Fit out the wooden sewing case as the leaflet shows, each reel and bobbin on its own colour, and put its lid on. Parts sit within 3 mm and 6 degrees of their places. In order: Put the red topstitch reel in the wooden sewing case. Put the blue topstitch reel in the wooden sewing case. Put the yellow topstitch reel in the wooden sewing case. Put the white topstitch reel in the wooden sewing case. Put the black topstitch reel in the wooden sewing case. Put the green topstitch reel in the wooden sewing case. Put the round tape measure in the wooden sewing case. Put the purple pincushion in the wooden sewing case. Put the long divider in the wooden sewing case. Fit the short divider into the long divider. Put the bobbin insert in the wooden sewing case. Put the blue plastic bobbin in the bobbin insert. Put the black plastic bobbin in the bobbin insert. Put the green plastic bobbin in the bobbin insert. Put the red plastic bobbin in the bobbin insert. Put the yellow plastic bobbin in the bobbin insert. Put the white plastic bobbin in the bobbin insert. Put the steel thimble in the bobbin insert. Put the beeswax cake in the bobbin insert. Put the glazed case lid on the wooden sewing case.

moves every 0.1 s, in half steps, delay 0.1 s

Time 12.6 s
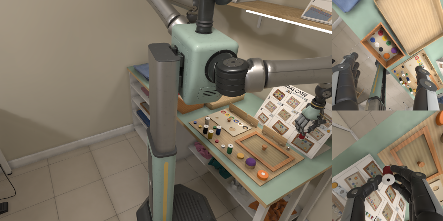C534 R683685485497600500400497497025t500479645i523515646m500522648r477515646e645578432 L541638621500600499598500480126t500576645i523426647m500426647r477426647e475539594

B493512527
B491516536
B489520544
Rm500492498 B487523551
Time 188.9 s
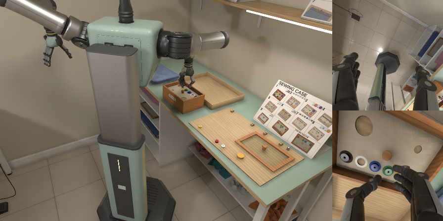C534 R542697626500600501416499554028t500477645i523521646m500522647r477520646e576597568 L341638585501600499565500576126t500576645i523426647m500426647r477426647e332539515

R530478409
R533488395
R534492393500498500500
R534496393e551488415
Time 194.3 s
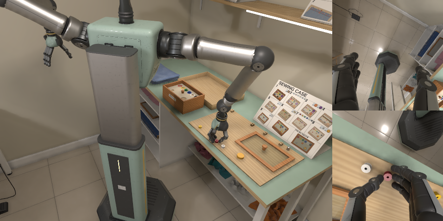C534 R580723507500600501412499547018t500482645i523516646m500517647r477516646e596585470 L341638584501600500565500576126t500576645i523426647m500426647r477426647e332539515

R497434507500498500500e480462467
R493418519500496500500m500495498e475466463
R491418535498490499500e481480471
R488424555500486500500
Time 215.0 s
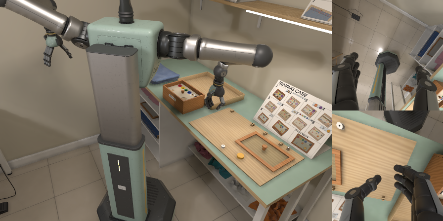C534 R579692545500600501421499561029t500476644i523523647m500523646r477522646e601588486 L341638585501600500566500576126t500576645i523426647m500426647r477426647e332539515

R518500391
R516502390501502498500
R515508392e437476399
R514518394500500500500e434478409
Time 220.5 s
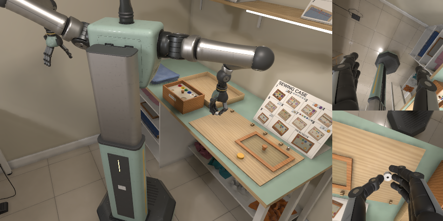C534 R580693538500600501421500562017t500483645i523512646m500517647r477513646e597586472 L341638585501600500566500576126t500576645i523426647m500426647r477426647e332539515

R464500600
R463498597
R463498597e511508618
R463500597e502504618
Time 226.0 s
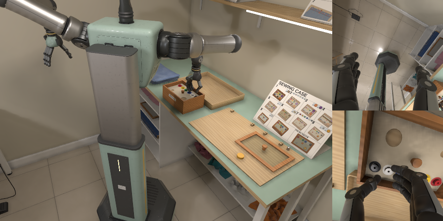C534 R553698611500600501422499562027t500476645i523517646m500520647r477518646e589598553 L341638585501600499566500576126t500576645i523426647m500426647r477426647e332539515

R569478453t500501500e536478439
R581488445500502500500
R586492443500504500500i500501500r500501500
R586494441500504500500
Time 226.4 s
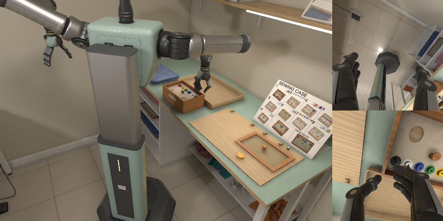C534 R568693600500600501422499563026t500477645i523520646m500521647r477520646e596593540 L341638585501600500566500576126t500576645i523426647m500426647r477426647e332539515

R586496443500504500500
R586498441500506500500
R585498440500506500500
R585500440498506499500
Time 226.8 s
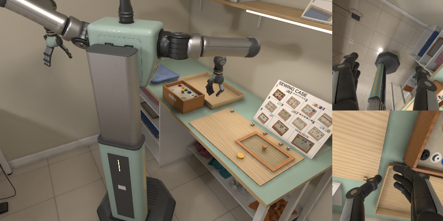C534 R587692588500600501425499566026t500477645i523521646m500521647r477521646e602592523 L341638585501600500565500576126t500576645i523426647m500426647r477426647e332539515

R586500443498506499500
R586498443501506498500
R586498441501506498500
R586500441
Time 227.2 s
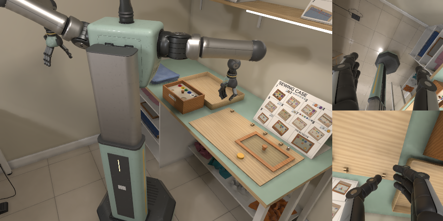C534 R606692575500600501428499569026t500477645i523521646m500521647r477521646e603591509 L341638585501600500566500576126t500576645i523426647m500426647r477426647e332539515

R586500441500504500500
R584500442500506500500
R584502442499506497500
R586506443499506497500
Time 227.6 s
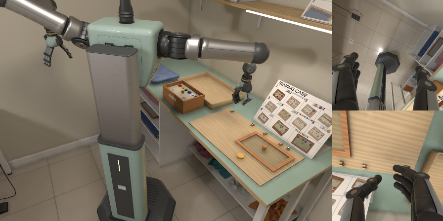C534 R625693562500600501430499572026t500477645i523521646m500521647r477521646e603590500 L341638585501600500565500576126t500576645i523426647m500426647r477426647e332539515

R583510444
R578518446
R565526452501502498500
R544530469
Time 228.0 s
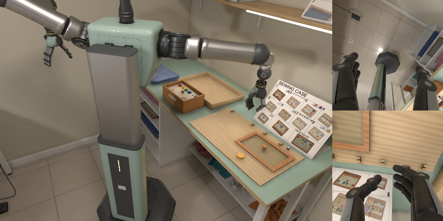C534 R643696551500600501432500573026t500477645i523521646m500521647r477521646e603591498 L341638585501600500566500576126t500576645i523426647m500426647r477426647e332539515

R522528482
R505514493
R499502497500500500500
hold
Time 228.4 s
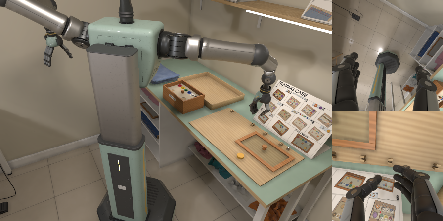C534 R648701548501600501432500574026t500477645i523521646m500521647r477521646e603593500 L341638585501600500566500576126t500576645i523426647m500426647r477426647e332539515

hold
hold
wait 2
R496496499
R496496499
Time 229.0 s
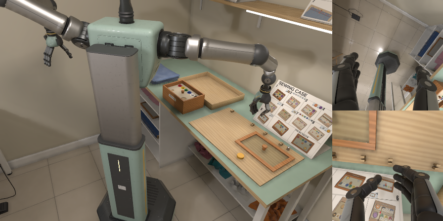C534 R648701547500600501432500574026t500477645i523521646m500521647r477521646e603593500 L341638585501600500566500576126t500576645i523426647m500426647r477426647e332539515

hold
hold
B500499499
B503494490
B507483473
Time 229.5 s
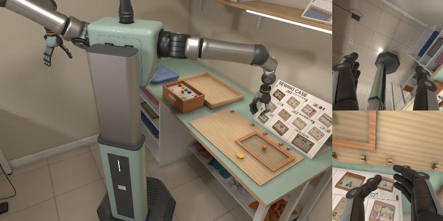C534 R648701547501600501432500574026t500477645i523521646m500521647r477521646e603592499 L341638585501600500566500575126t500576645i523426647m500426647r477426647e332539515

B510472456
B512465445
R511510498 B514461440
B514463442
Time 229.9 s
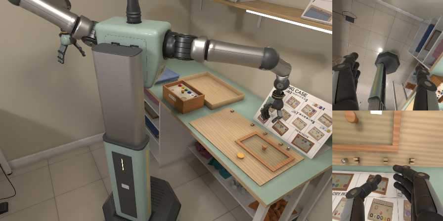C534 R662700525501600500442500581026t500477645i523521646m500521647r477521646e613593483 L362638599501600499574500567126t500576645i523426647m500426647r477426647e346539530

B511468450
B508478465
R487488500 B504490483
hold
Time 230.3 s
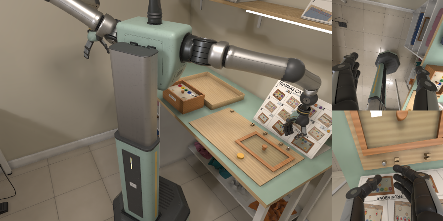C534 R679702497500600500454500589026t500477645i523521646m500521647r477521646e623592460 L393637611500600499583501556126t500576645i523426647m500426647r477426647e366539547

hold
hold
hold
hold
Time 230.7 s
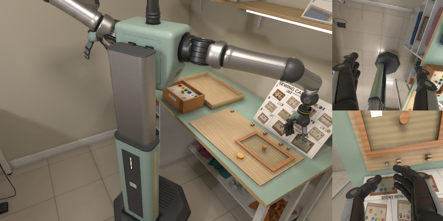C534 R678700494501600501455500589026t500477645i523521646m500521647r477521646e623592459 L393638613501600499584500555126t500576645i523426647m500426647r477426647e366539548

hold
hold
hold
hold
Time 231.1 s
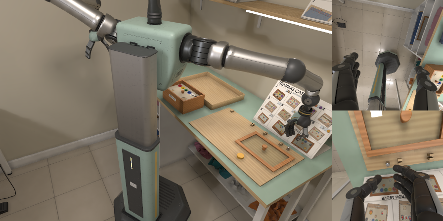C534 R679701493500600500455500589026t500477645i523521646m500521647r477521646e623593459 L395638613500600499584500555126t500576645i523426647m500426647r477426647e366539548

R496512500
R496532499
R496554499
R496566500
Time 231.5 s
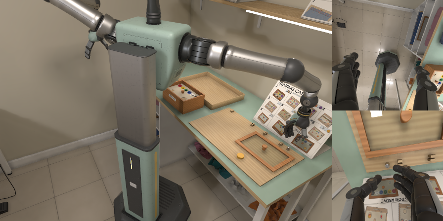C534 R678703493501600500455500589026t500477645i523521646m500521647r477521646e623594461 L394638613501600499584500555126t500576645i523426647m500426647r477426647e366539548

R496566499
R496554499
R496538499
R498522499t500502500i500499500m500497499r500499500
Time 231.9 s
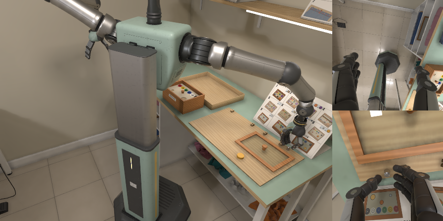C534 R678719493500600500455500589026t500477645i523521646m500521647r477521646e624600467 L394638613500600499584500555126t500576645i523426647m500426647r477426647e366539548

R499510497t500505500i500495500m500494499r500495500
Rt500505500i500492500m500494500r500492500
R498498499t500505500i500496500m500495500r500495500
Rt500505500i500495500m500496500r500495500
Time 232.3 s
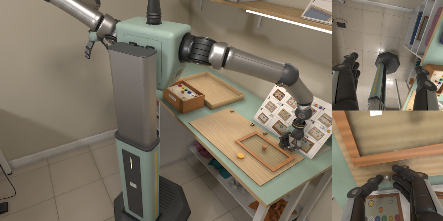C534 R678722493501600500455500589021t500480645i523519646m500518646r477519646e625602469 L394638613500600499584500555126t500576645i523426647m500426647r477426647e366539548

Rt500505500i500496500m500496500r500496500
Rt500502499i500499500m500499500r500499500
Rt500502499m500498499
R498494499t500504499i500499500m500495499r500499500
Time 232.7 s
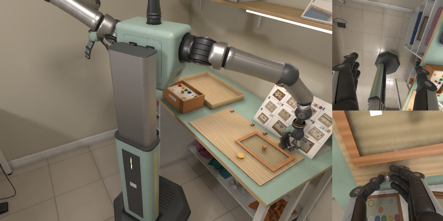C534 R678722493501600500455500589014t500484645i523513646m500515647r477513647e625602469 L394638613500600499584500555126t500576645i523426647m500426647r477426647e366539548

R498476499t500504499
R496454500
R489430507
R479416516m500495498
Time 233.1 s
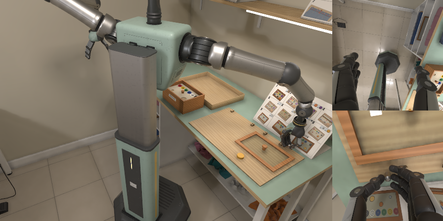C534 R678717494501600500455500589013t500485645i523512646m500515648r477512647e624599466 L394638613500600499584500555126t500576645i523426647m500426647r477426647e366539548

R467418526
R454428536
R439444548
R429456559
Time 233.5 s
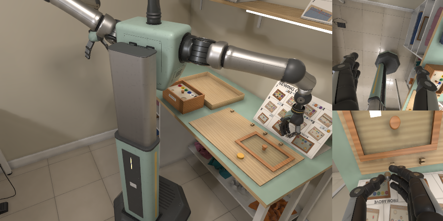C534 R671700499501600501455500589013t500485645i523512646m500514647r477512646e622592457 L394638613500600499584500555126t500576645i523426647m500426647r477426647e366539548

R417472567
R409482572
R403492575
R402496578
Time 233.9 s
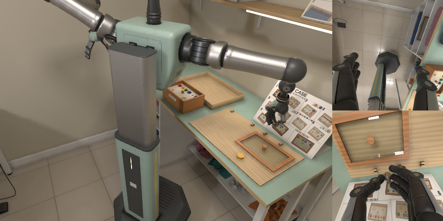C534 R654694513501600500455500589013t500485645i523512646m500515647r477512646e621590455 L394638613500600499584500555126t500576645i523426647m500426647r477426647e366539548

R405498575e517508545
R405498577e518506554
R405498577
R401500576
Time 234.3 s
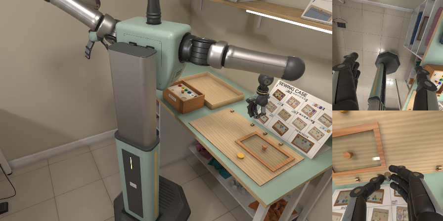C534 R636693529501600500455500589013t500485645i523512646m500515647r477512646e625592464 L394638613500600499584500555126t500576645i523426647m500426647r477426647e366539548

R401500576
R403498577
R405498575e506514598
R405498575501500503500e499502611
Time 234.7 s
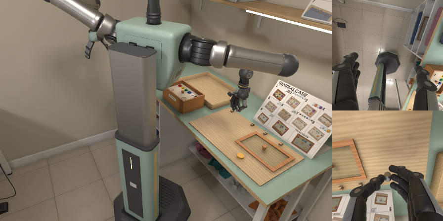C534 R614693546501600500455500589013t500485645i523512646m500515647r477512646e628596482 L394638613500600499584500555126t500576645i523426647m500426647r477426647e366539548

R403498575e493484621
R405498575e482482626
R405498577e470482630
R405500575e459492626
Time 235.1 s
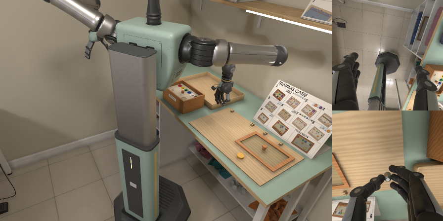C534 R593693563500600501455500589013t500485645i523512646m500515647r477512646e626594508 L394638613500600499584500555126t500576645i523426647m500426647r477426647e366539548

R406500574e453504613
R406498574e442492613
R407498576e433490609
R406498578e425500602
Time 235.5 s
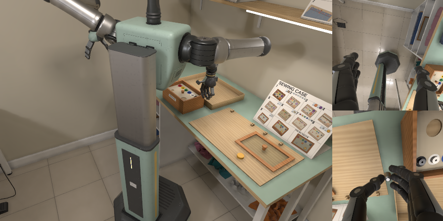C534 R572693581500600500455500589013t500485645i523512646m500515647r477512646e616592534 L394638613501600499584500555126t500576645i523426647m500426647r477426647e366539548

R405498575e420508592
R408498574500498500500
R407498576
R405498575
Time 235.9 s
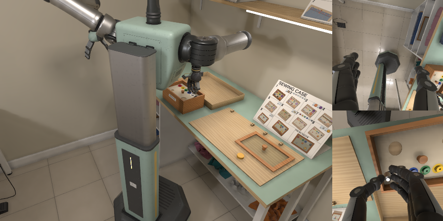C534 R549693600501600500455500589013t500485645i523512646m500515647r477512646e598593555 L394638613501600499584500555126t500576645i523426647m500426647r477426647e366539548

R406498574
R406500574e386492559
R414500568e385480551
R429498559e400492533
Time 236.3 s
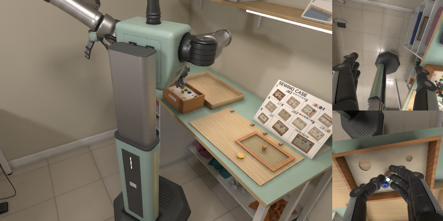C534 R530693615500600499454501589013t500485645i523512646m500515647r477512646e575594569 L394638613500600499584500555126t500576645i523426647m500426647r477426647e366539548

R453504540e426506521
R476510519
R492506505
R501502498
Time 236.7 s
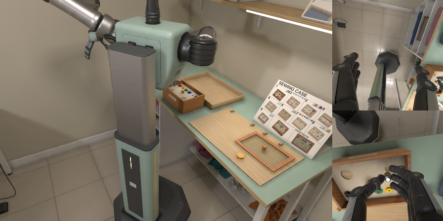C534 R517694627501600499454501589013t500485645i523512646m500515647r477512646e559594574 L393638613501600499584500555126t500576645i523426647m500426647r477426647e366539548

hold
hold
hold
hold
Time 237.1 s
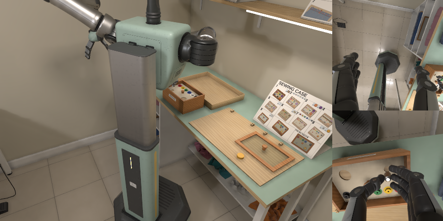C534 R516695627500600500454500589013t500485645i523512646m500515647r477512646e558594574 L394638613501600499584500555126t500576645i523426647m500426647r477426647e366539548

R502498494
R504500495
hold
R501498496
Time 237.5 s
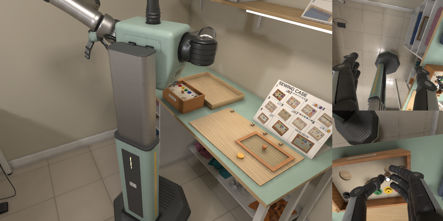C534 R516695627500600500454500589013t500485645i523512646m500515647r477512646e559594574 L394638613501600499584500555126t500576645i523426647m500426647r477426647e366539548

hold
hold
R501506496
R500516496
R498524495
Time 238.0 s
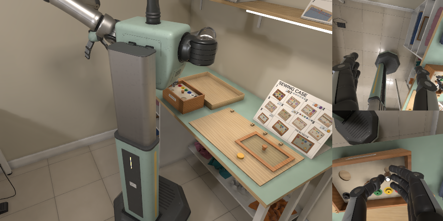C534 R516697627500600500454500589013t500485645i523512646m500515647r477512646e559595574 L394638613501600499584500555126t500576645i523426647m500426647r477426647e366539548

R499524497503502499500
R499520497
R499516497
R500510496
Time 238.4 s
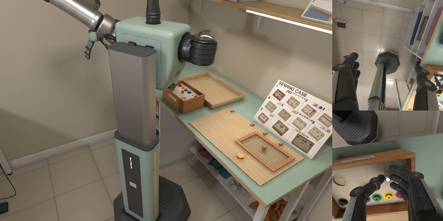C534 R516702627501600501455500589013t500485645i523512646m500515647r477512646e558598574 L394638613501600499584500555126t500576645i523426647m500426647r477426647e366539548

R501506496
R503506497
R503506497
R503504499
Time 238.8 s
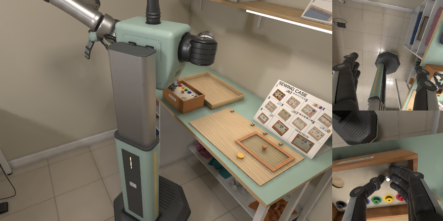C534 R516704627501600501455499589013t500485645i523512646m500515647r477512646e557600574 L394638613501600499584500555126t500576645i523426647m500426647r477426647e366539548

R503502499t500502500m500496499
R501500498t500501500m500499500
Rt500499500m500501500
R501498498i500501500r500501500
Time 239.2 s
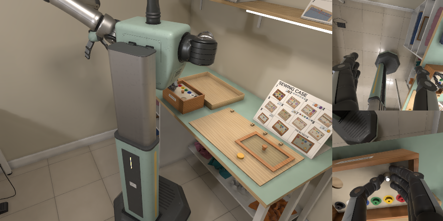C534 R516705627501600501455499589013t500484645i523512646m500515648r477512646e557600574 L394638613501600499584500555126t500576645i523426647m500426647r477426647e366539548

Rt500499500i500502500m500501500r500502500
Rt500499500m500501500
Rt500497500i500504500m500504500r500504500
Rt500495500i500504500m500506500r500504500
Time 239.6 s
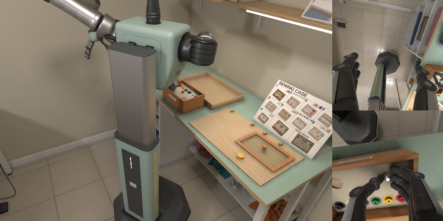C534 R516705627501600501455499589016t500483645i523513646m500516647r477513646e557600574 L394638613501600499584500555126t500576645i523426647m500426647r477426647e366539548

hold
Rt500498500m500502500
hold
hold
R501478498
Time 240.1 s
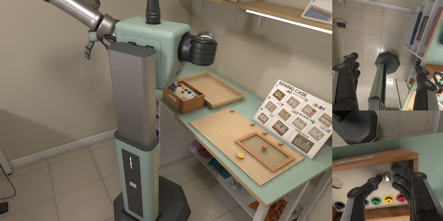C534 R516705627501600501455499589024t500479645i523517646m500521647r477517647e557600574 L394638613501600499584500555126t500576645i523426647m500426647r477426647e366539548

R501458496
R509452486i500501500r500502500
R523458474i500502500m500500499
R545470455498498499500t500496499i500506500m500503499r500506500e561472485
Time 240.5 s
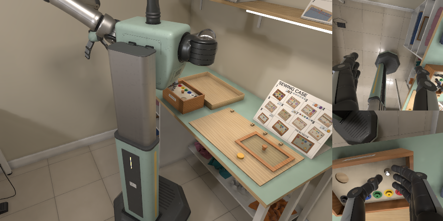C534 R516699627501600501455499589024t500479645i523517646m500520647r477517647e560596574 L394638613501600499584500555126t500576645i523426647m500426647r477426647e366539548

R563480436498496499500t500493499i500509500m500506499r500508500
R574488423499492502500t500490500i500511500m500510500r500511500
R577492420499490502500t500491500i500509500m500509500r500509500
R575496419498486499500t500493500i500506500
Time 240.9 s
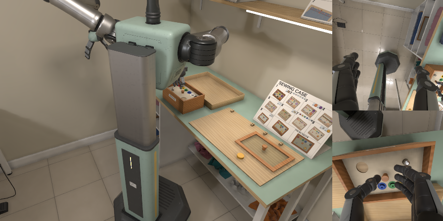C534 R529693614501600501452499588034t500474645i523525647m500525646r477525647e579591568 L394638613501600499584500555126t500576645i523426647m500426647r477426647e366539548

R575498419498480499500r500503500e579482449
R575498421500478500500
R575498419500476500500
R575500419497474501500
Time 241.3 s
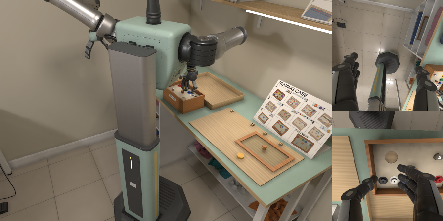C534 R544693599501600501442500582046t500468645i523530647m500531647r477530647e598588556 L394638613501600499584500555126t500576645i523426647m500426647r477426647e366539548

R577498420497474501500e568484427
R577498420498476499500e561482424
R575498419500474500500e557484417
R573498419500474500500
